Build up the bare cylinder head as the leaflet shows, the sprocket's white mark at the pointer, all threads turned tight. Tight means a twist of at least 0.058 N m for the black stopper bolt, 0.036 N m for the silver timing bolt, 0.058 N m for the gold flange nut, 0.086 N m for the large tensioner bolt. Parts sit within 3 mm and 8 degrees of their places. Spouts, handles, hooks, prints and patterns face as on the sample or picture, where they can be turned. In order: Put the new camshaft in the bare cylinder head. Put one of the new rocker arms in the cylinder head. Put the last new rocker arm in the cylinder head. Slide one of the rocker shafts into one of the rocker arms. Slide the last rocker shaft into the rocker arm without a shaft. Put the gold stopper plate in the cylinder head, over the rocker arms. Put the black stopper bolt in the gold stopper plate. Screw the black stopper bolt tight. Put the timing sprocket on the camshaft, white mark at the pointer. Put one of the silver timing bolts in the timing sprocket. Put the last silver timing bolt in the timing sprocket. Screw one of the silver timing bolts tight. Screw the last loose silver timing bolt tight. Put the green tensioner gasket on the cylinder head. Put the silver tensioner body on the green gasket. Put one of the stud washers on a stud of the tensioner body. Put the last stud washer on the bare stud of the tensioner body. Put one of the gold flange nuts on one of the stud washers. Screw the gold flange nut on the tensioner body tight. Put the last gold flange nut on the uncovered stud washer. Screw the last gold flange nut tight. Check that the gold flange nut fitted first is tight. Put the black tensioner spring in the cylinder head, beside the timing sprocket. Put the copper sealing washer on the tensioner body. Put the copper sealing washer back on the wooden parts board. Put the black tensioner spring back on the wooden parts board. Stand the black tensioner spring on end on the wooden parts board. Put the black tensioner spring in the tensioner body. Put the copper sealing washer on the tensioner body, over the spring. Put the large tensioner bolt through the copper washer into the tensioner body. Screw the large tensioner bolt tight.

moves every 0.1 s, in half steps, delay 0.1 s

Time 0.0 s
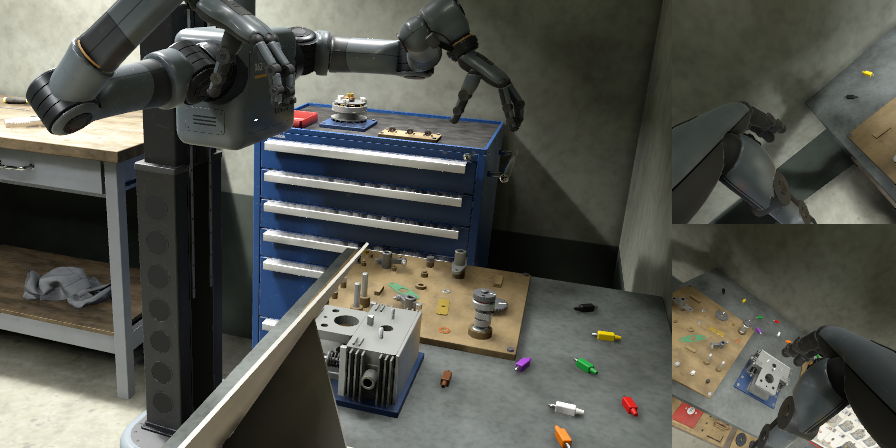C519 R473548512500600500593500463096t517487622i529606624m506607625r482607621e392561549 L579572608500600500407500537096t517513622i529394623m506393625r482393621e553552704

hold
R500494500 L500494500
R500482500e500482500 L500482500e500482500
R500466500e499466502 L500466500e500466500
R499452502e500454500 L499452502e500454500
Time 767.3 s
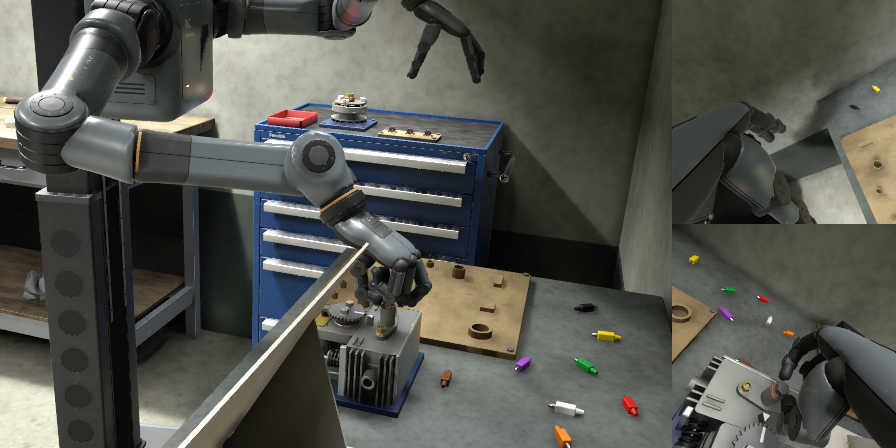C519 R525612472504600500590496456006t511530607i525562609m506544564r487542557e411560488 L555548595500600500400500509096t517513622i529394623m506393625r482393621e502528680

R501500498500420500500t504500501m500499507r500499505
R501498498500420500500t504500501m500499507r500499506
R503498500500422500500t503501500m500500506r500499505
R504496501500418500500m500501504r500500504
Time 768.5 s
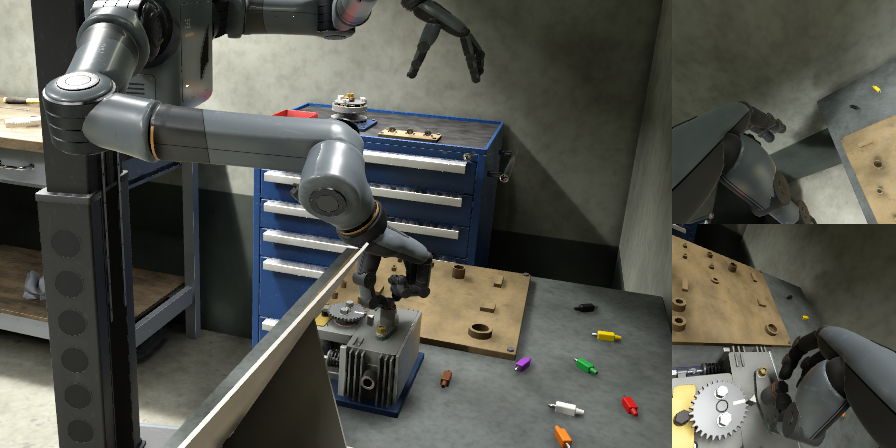C519 R526612473503600503587496549006t517530608i525562609m506544575r487541567e422553485 L555548596500600500400500509096t517513622i529394623m506393625r482393621e502528680

R496502499500562500500
R496500502500556500500
R498500503501534498500
hold
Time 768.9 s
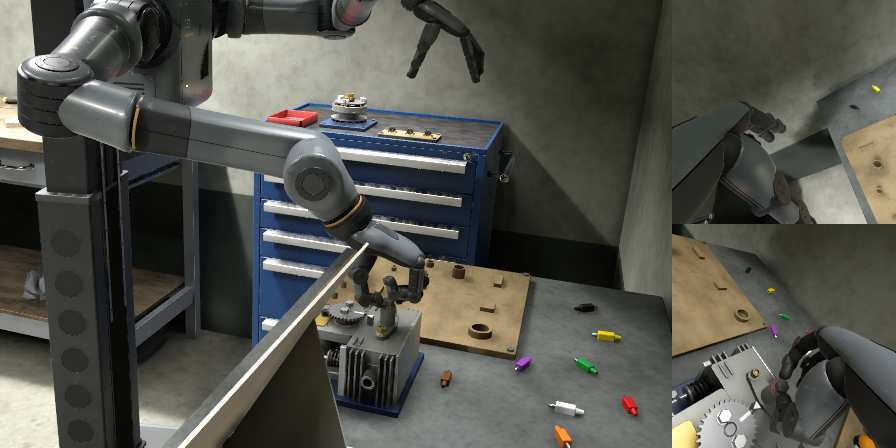C519 R525612473503600502599496510006t517530608i525562609m506544575r487541567e414548484 L555548596500600500400500509096t517513622i529394623m506393625r482393621e502528680

hold
R502502501500500500500t501502500i500497500
R500500500t500505500i499495500
Ri499495500
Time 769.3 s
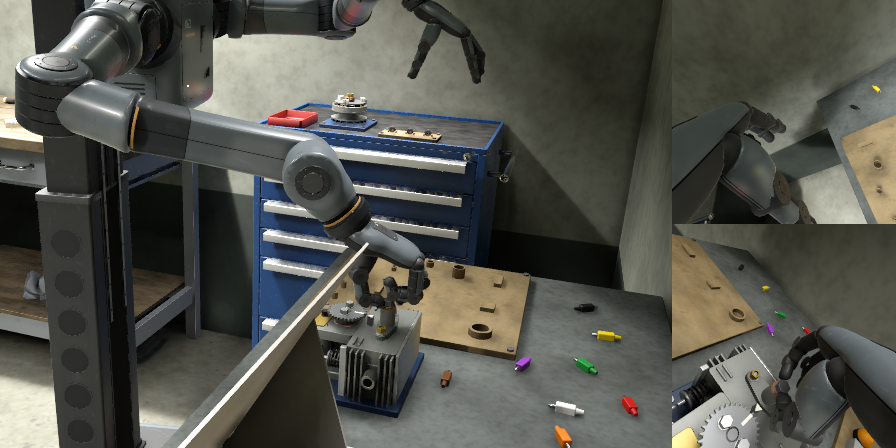C519 R526613473504600502600496507005t517530608i525561609m506544575r487541567e413547483 L555549595500600500400500509096t517513622i529394623m506393625r482393621e502528680

Rt500499500
Rt501505497i499494496m500500499r500500499
Rt502514493i499487491m500500497r500500497
Rt504521488i499482486
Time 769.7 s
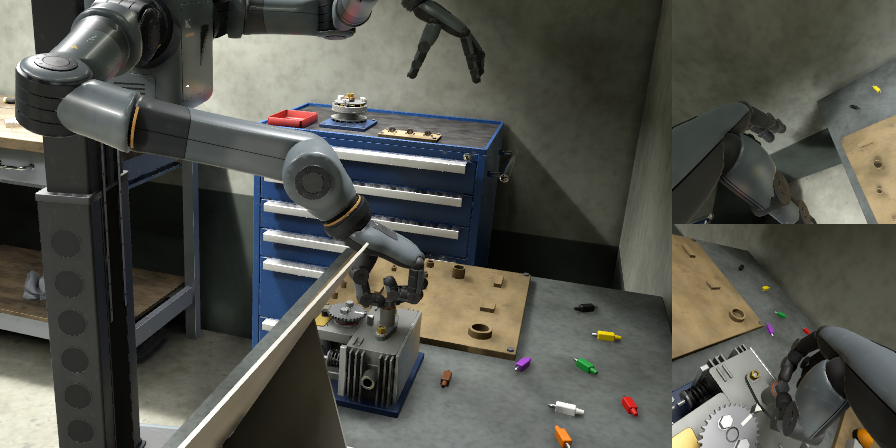C519 R526612473504600502600496507003t517532608i525558609m506544574r487541566e414547483 L555548596500600500400500509096t517513622i529394623m506393625r482393621e502528680

Rt504522488i499482487m500500497r500500497
Rt504523487i499480486m500500497r500500497
R500500500500502500500m500500497r500500497
Rm500500497r500500497
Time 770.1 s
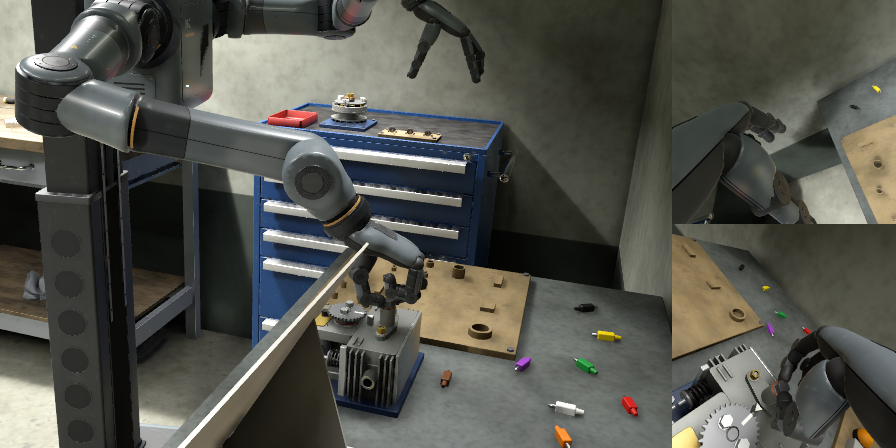C519 R526612473504600502600496507002t517532608i525558609m506544570r487541562e414547483 L555548596500600500400500509096t517513622i529394623m506393625r482393621e502528680

R500502500500502500500m500500497r500500497
R500502500500508500500e496510502
R499502502500534500500m500500497r500501498e483536510
R497502500500562500500e478554517
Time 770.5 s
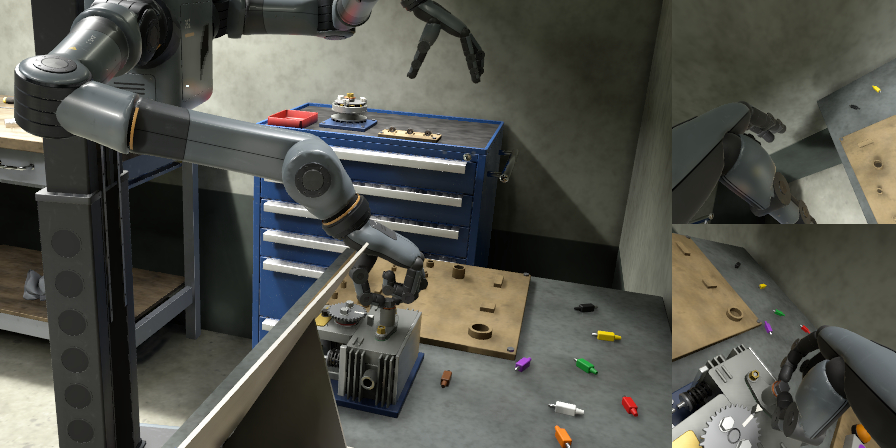C519 R526612473504600501600496501002t516532608i525558609m506544567r487541559e413548484 L555548596500600500400500509096t517513622i529394623m506393625r482393621e502529680

R498502499500582500500
R497502498500596500500m500501498r500501498
R498502496500584497500
R499502494500548497500t512520489i499482487r500501499
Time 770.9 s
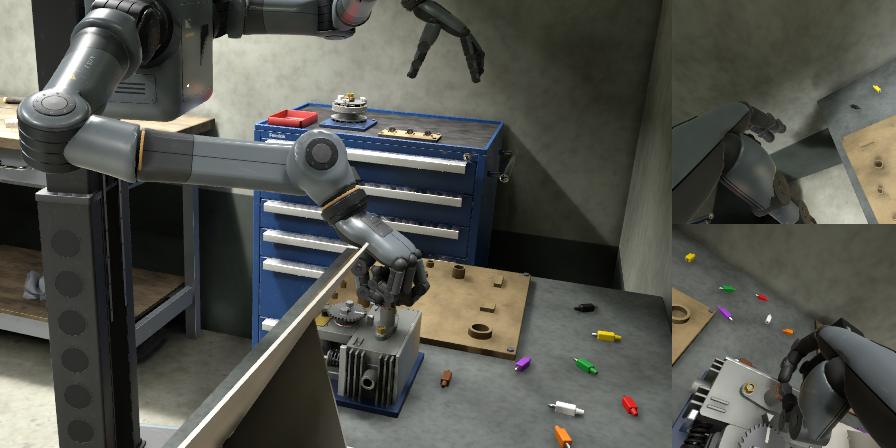C519 R525612473504600499583496444001t509534607i525557609m506544564r487542557e412560488 L555548596500600500400500508096t517513622i529394623m506393625r482393621e502528680

R496502492500516500500t508511495i499490494 L498498496
Rt503501500i500499500m500500501r500500501 L497498493
Rt502499500i500502500r500499501
R494500491t502498500i500503500
